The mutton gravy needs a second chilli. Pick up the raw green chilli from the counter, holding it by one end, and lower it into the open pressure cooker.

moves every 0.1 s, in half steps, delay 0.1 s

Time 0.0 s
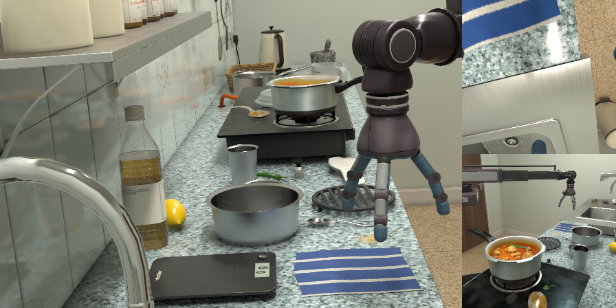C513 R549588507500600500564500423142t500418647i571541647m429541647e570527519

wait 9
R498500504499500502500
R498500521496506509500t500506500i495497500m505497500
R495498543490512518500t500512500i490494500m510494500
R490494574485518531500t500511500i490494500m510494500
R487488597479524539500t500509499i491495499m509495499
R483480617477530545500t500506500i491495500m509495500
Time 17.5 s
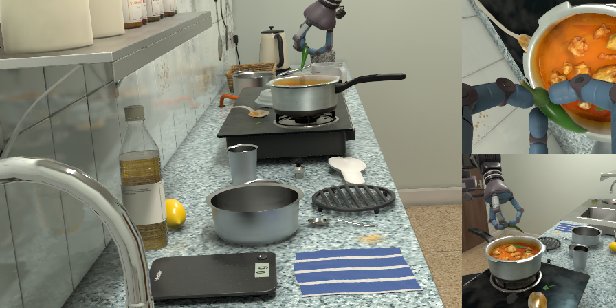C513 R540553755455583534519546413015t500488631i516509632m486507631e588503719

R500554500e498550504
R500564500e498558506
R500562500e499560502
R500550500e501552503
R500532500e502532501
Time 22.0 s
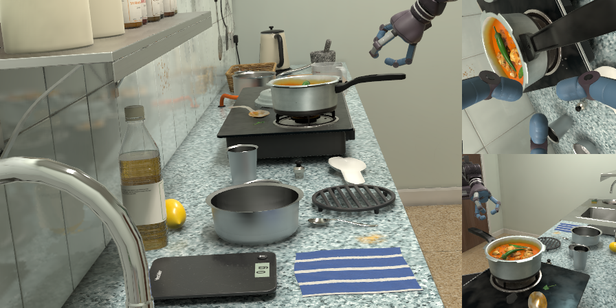C513 R585557722440567544508560420034t500475633i522513633m479512632e642516679

hold
hold
hold
hold
hold
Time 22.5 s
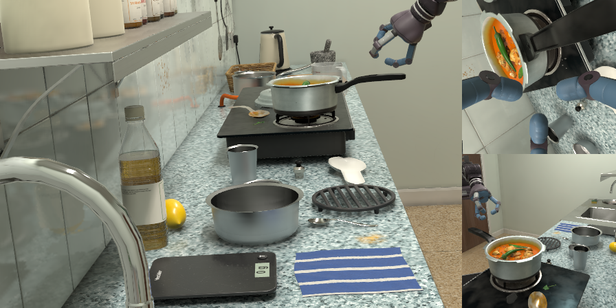C513 R585557722440567544508560420034t500475633i522513633m479512632e642516679

hold
hold
hold
hold
hold
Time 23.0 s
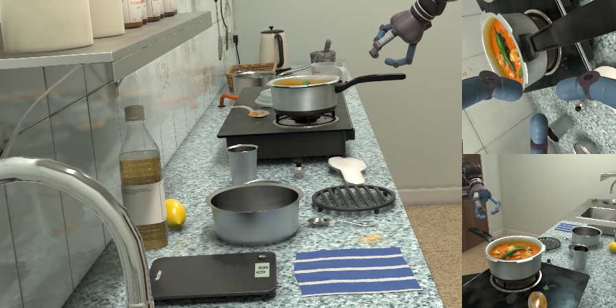C513 R585557722440567544508560420034t500475633i522513633m479512632e642516679

hold
hold
hold
hold
hold
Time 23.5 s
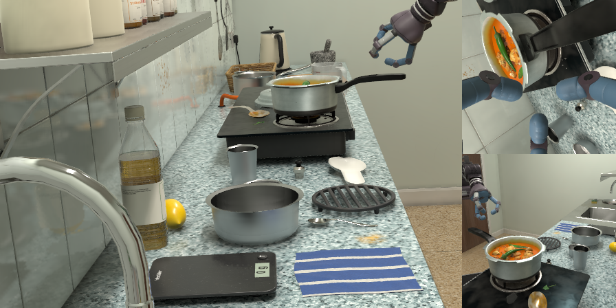C513 R585557722440567544508560420034t500475633i522513633m479512632e642516679

done
